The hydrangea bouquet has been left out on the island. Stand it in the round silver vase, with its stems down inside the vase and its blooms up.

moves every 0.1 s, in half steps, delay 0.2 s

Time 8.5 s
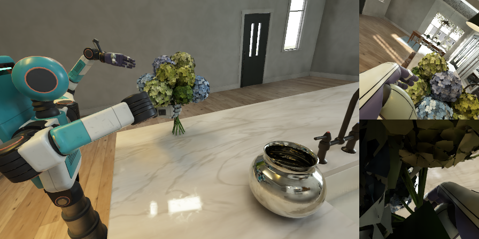C524 R490580478554511583584500446035t515521621i521572623m504571623r487570619l472571608e461547382 L422515499565534432430491429093t515510622i521397619m504395623r487394619l472398598e311552507

hold
R502500497t504530489
hold
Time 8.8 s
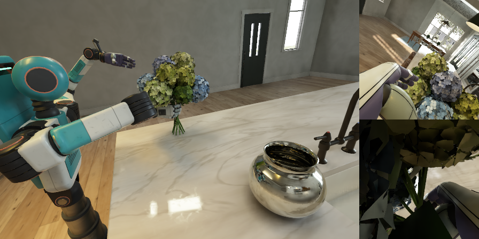C524 R490580479554511583584500446034t515521622i520572623m504570623r488569620l472569608e461547382 L422515499565534432430492429093t515510622i521397619m504395623r487394619l472398598e311552507

R499496497
R501482496503500499500
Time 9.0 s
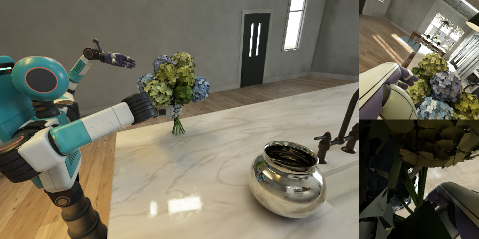C524 R490580478554511583584500446034t515521622i520571623m504570623r488569620l472568608e461547382 L422515499565534432430492429093t515510622i521397619m504395623r487394619l472398598e311552507

R503462492507500497500e505488486
R506438487509500494500e506482480
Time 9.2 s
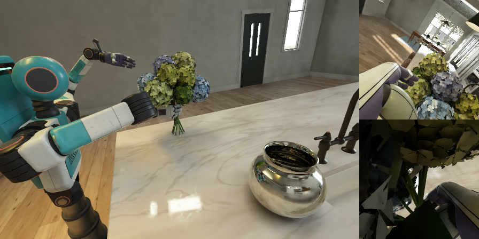C524 R490580478554511583584500446034t515522622i520572623m503570623r488569620l472568608e462547382 L422515499565534432430491429093t515510622i521397619m504395623r487394619l472398598e311552507

R508426481509500494500e505470475
R516422470512502493500e506458463
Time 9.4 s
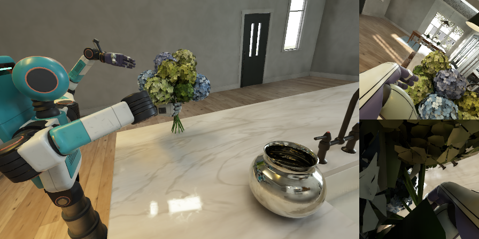C524 R491573477554507584584500446034t516522622i520572623m503569623r488568619l472568608e462545379 L422515499565534432430492429093t515510622i521397619m504395623r487394619l472398598e311552507

R525424456509504494500
R533430440505510496500
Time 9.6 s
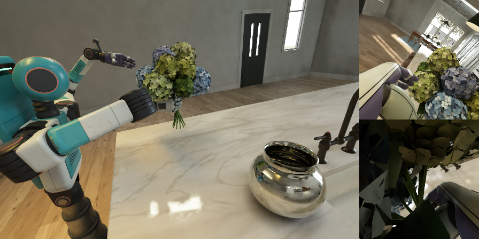C524 R492567475555504584584500445034t516522622i520572623m503569623r488569620l472568608e463543377 L422515499565534432430492429093t515510622i521397619m504395623r487394619l472398598e312552507

R538440426503514499500 L497498498
R545454419501516498500
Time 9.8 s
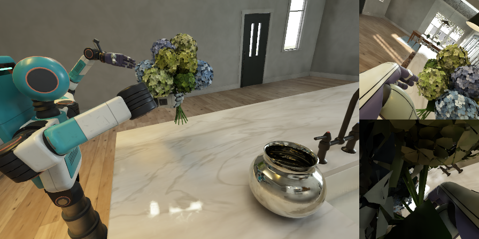C524 R495559470556500583583500444034t516522622i520572623m503569623r488569620l472568608e463538373 L421515499565534432430491429093t515510622i521397619m504395623r487394619l472398598e311552507

R551462414500516500500t502530489m501489496r500494499
R551466411500516500500e504472430
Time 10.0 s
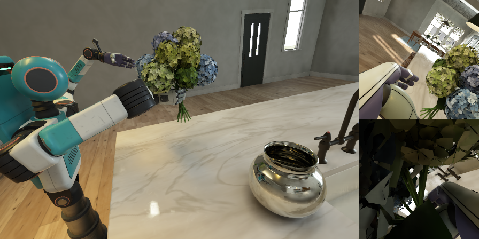C524 R501552459562499578578500438034t516522622i520572623m503569623r488569620l472568608e465533363 L421515499565534432430491429093t515510622i521397619m504395623r487394619l472398598e311552507

R548464412500516500500e488448439
R547466413500516500500e483446440
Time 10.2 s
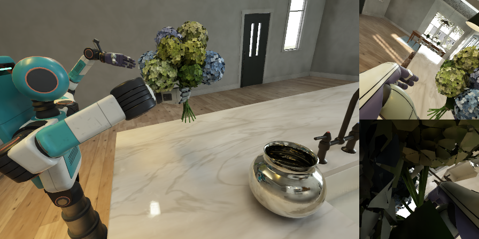C524 R506549451566499575575500434034t515522622i520572623m504569623r488569620l472568608e465532359 L422515499565534432430491429093t515510622i521397619m504395623r487394619l472398598e311552507

R548464414500516500500e488466439
R548466414502516501500e492482437
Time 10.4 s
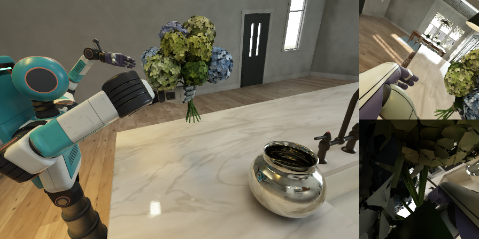C524 R511546441570499571571500430034t515522622i520572623m504569623r487569620l472568608e465527352 L422515499565534432430491429093t515510622i521397619m504395623r487394619l472398598e311552507

R549464413502516501500e492488437
R548464414500516500500e491490438
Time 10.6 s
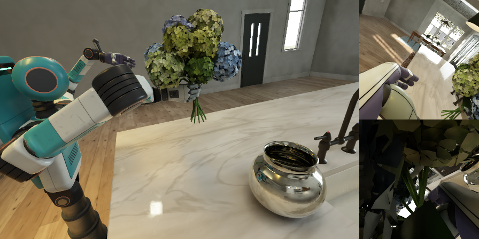C524 R517542432574499567567500426034t515522622i520572623m504569623r487569620l472568608e463523345 L422515499565534432430491429093t515510622i521397619m504395623r487394619l472398598e311552507

R548464414500516500500e490492440
R548466414500516500500e489494444
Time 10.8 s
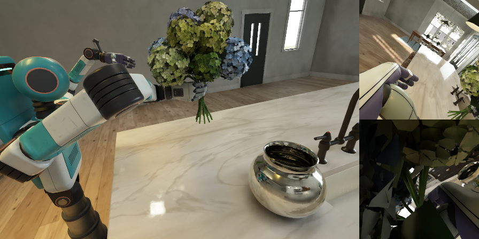C524 R522539422578499563563500422034t515522622i520572623m504569623r487569620l472568608e462521338 L422515499565534432430492429093t515510622i521397619m504395623r487394619l472398598e312552507

R549466413500516500500e488496446
R549464413500516500500e487498448
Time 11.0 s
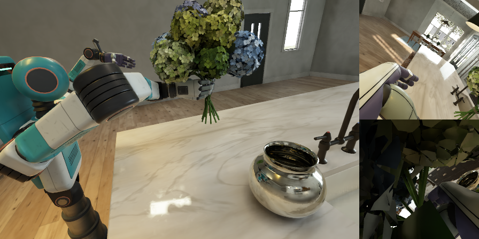C524 R528535413581499558558500419034t515522622i520572623m504569623r487569620l472568608e461521331 L422515499565534432430491429093t515510622i521397619m504395623r487394619l472398598e312552507

R547466413500516500500e486500452
R548468414500516500500e487502455
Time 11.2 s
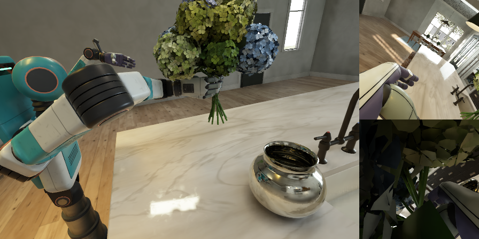C524 R534531403585499553553500415034t515522622i520572623m504569623r487569620l472568608e460520325 L422515499565534432430491429093t515510622i521397619m504395623r487394619l472398598e311552507

R549468413500516500500e488502461
R549472413500516500500t502529490i501484497r500493498e489504463
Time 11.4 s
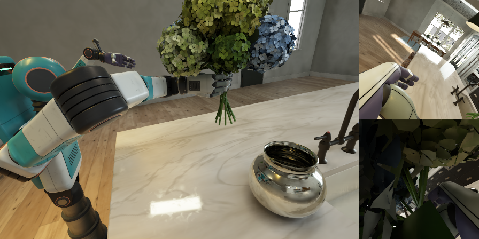C524 R539528393588499548548500412034t515522622i520572623m504569623r487569620l472568608e459520320 L422515499565534432430492429093t515510622i521397619m504395623r487394619l472398598e311552507

R549478413500516500500e491506467
R546484418500514500500e494508474
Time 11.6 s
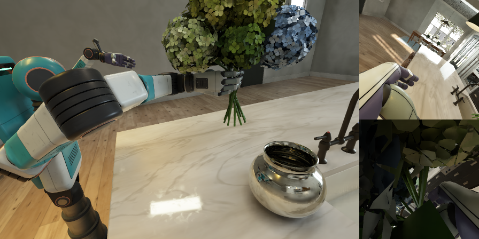C524 R545525383590499543543500410034t515522622i520572623m504569623r487569620l472568608e457521316 L422515499565534432430491429093t515510622i521397619m504395623r487394619l472398598e311552507

R544486421500514500500e496508478
R542492424500514500500e500512483
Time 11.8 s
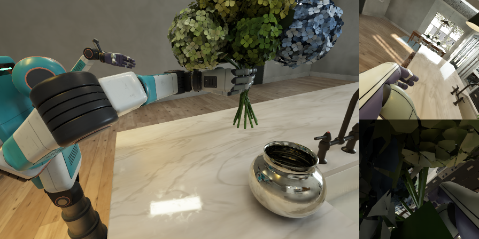C524 R552523371593500536536500407034t515521622i521571623m504569623r487568620l472568608e456522311 L422515499565534432430491429093t515510622i521397619m504395623r487394619l472398598e311552507

R542498424500516500500e500512486
R543502425500516500500e501512491
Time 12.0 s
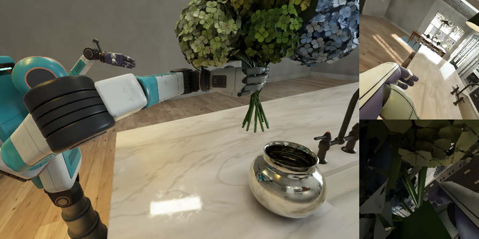C524 R556522365595500533533500405034t514521622i521571623m504569623r487568620l472568608e456522309 L422515499565534432430491429093t515510622i521397619m504395623r487394619l472398598e311552507

R539500428501514498500e503512492
R534502436501512498500e503514492
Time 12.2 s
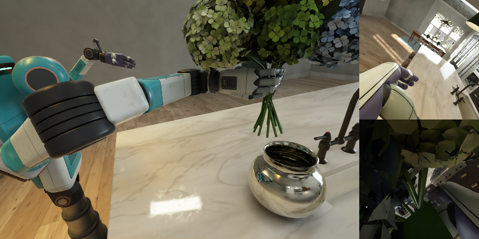C524 R562523354597500526526500403034t514521622i521571623m504569623r487568620l472568608e456524307 L422515499565534432430491429093t515510622i521397619m504395623r487394619l472398598e311552507

R530504445500510500500e502508497 L500498500
R524502465500506500500 L500500500
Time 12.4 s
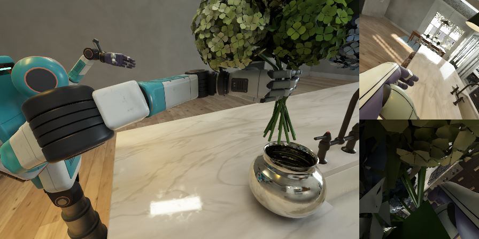C524 R565523348598499522522500402034t514521622i521571623m504569623r487568620l472568608e456525307 L422515499565534432430492429093t515510622i521397619m504395623r487394619l472398598e311552507

R513498480500504500500
R504498491
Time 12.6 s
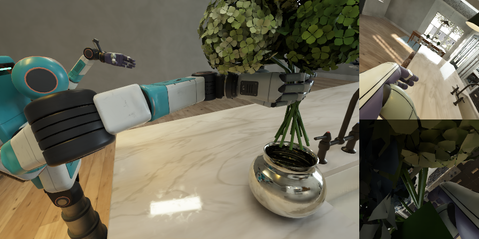C524 R568524342598499519519500402034t514521622i521571623m504569623r487568620l472568608e456526306 L422515499565534432430492429093t515510622i521397619m504395623r487394619l472398598e311552507

hold
hold
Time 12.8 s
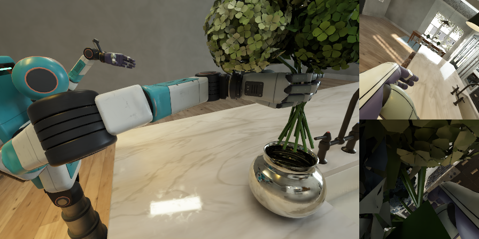C524 R570524341598499518518500402034t514521622i521571623m504569623r487568620l472568608e457527307 L422515499565534432430491429093t515510622i521397619m504395623r487394619l472398598e311552507

R497498498
hold
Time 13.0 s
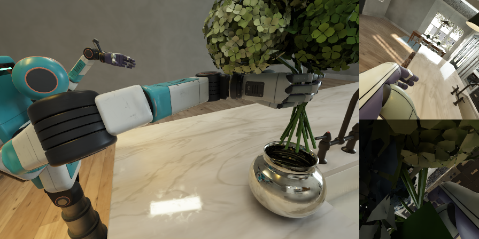C524 R570524341598499518518500402034t514521622i521571623m504569623r487568620l472568608e457527307 L422515499565534432430491429093t515510622i521397619m504395623r487394619l472398598e311552507

R497500501
R497514508
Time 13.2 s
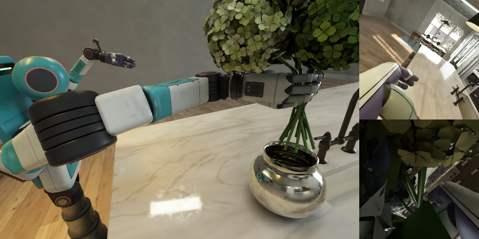C524 R570524341598499518518500402034t514521622i521571623m504569623r487568620l472568608e457527306 L422515499565534432430491429093t515510622i521397619m504395623r487394619l472398598e311552507

R497530512
R500542514501500503500t504530490i499485497
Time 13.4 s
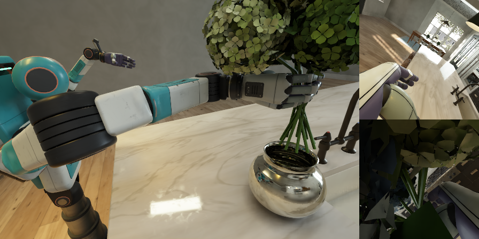C524 R569524341598499518518500402034t514521622i521571623m504569623r487568620l472568608e457527306 L422515499565534432430492429093t515510622i521397619m504395623r487394619l472398598e311552507

R502546511499500504500
R507550507500500507500
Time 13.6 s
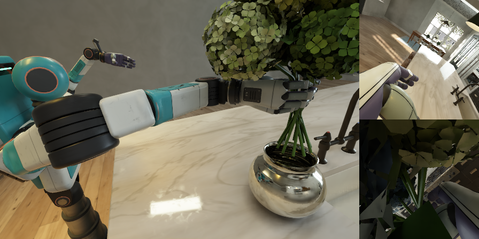C524 R569530343598500518518500402034t514521622i521571623m504569623r487568620l472568608e458529307 L422515499565534432430491429093t515510622i521397619m504395623r487394619l472398598e311552507

R514552505499500509500
R515556503498500511500
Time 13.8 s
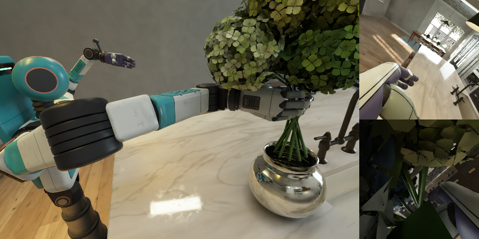C524 R570536344598502518518500402034t515521622i520571623m504569623r487568620l472568608e459531308 L422515499565534432430492429093t515510622i521397619m504395623r487394619l472398598e311552507

R515556503498500511500
R513552502498500513500
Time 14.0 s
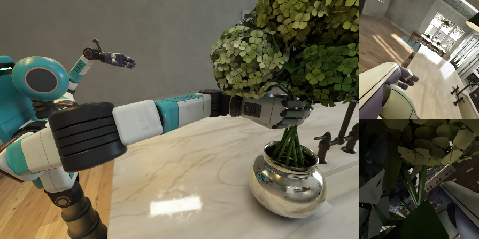C524 R572542344598506518518500402034t515521622i520571623m504569623r487568619l472568608e461533309 L422515499565534432430491429093t515510622i521397619m504395623r487394619l472398598e311552507

R512550503498500518500e510508517
R513550506497500519500e510504521
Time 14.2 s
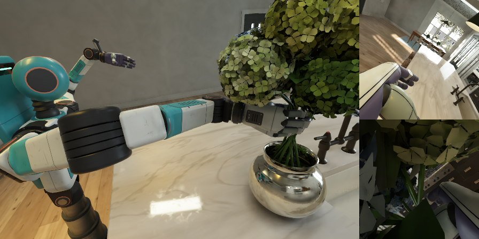C524 R574547344598510518518500402034t515521622i520571623m504569623r487568619l472568608e461534310 L422515499565534432430491429093t515510622i521397619m504395623r487394619l472398598e311552507

R513552509496500524500
R512552508495500525500t501530490m501490497 L497498501
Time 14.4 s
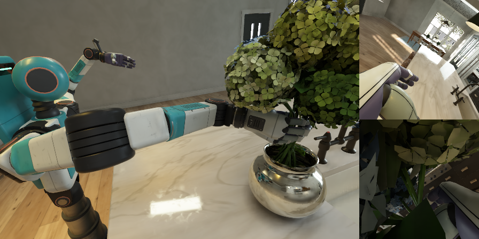C524 R575553345597517517518500402034t515521622i520571623m504569623r487568619l472568608e462535311 L422515499565534432430492429093t515510622i521397619m504395623r487394619l472398598e311552507

R511546505496500524500
R514542505497500522500 L500500500
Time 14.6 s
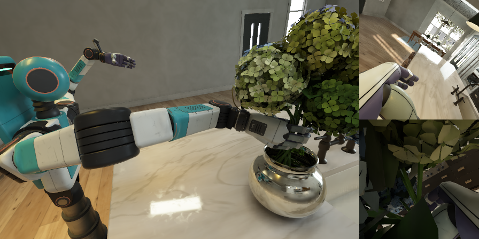C524 R577560346595526517518500402034t516521622i520571623m504569623r487567619l472568608e464536314 L421515499565534432430491429093t515510622i521397619m504395623r487394619l472398598e311552507

R514534505497500519500 L500500500
R510524500498500518500 L498498499
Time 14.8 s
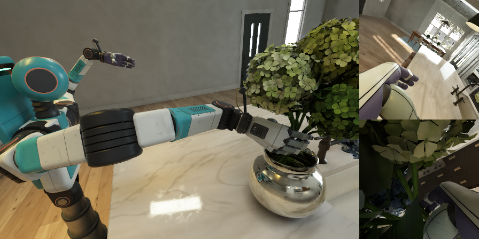C524 R579567347591537517518500402034t515521622i520571623m504569623r487567619l472568608e466538318 L422515499565534432430491429093t515510622i521397619m504395623r487394619l472398598e311552507

R507520500496500517500
R506514502497500512500
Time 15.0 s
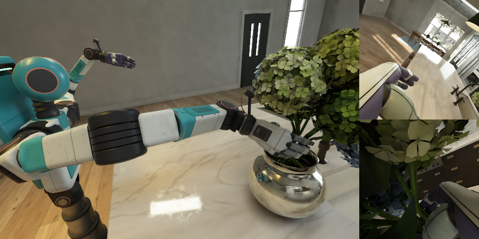C524 R580570347589542516518500402034t514521622i520571623m504569623r487567619l472568608e466539319 L422515499565534432430491429093t515510622i521397619m504395623r487394619l472398598e311552507

R503510502499500509500 L497500501
R498504503
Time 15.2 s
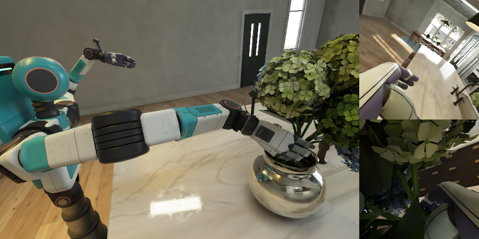C524 R581572347586548515518500402034t514521622i520571623m504569623r487568619l472568608e467540321 L422515499565534432430491429093t515510622i521397619m504395623r487394619l472398598e312552508

R494500501
hold
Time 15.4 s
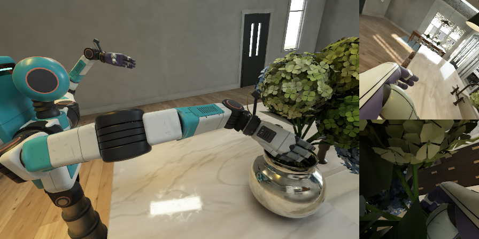C524 R582573347585550515518500402034t514521622i520571623m504569623r487568620l472568608e468540323 L422515499565534432430491429093t515510622i521397619m504395623r487394619l472398598e312552508

hold
R495498497t502522494i500489498m500493498r501495499
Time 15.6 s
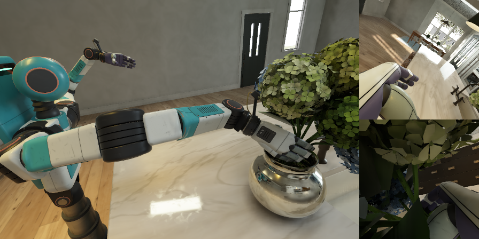C524 R582574347585550515518500402034t514521622i520571623m504569623r487568620l472568608e468540323 L422515499565534432430491429093t515510622i521397619m504395623r487394619l472398598e312552508

R492496497t500506499i500497500m500498500r500499500
R482492495t500499500i500501500m500501500r500501500
